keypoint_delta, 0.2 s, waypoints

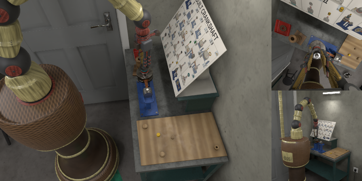R -13 829 764, -1 100 -1, 53 0 -85, 32. Base. Camera 1096, -6 82 57, 100 7 0

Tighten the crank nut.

R500500499496499497505499503
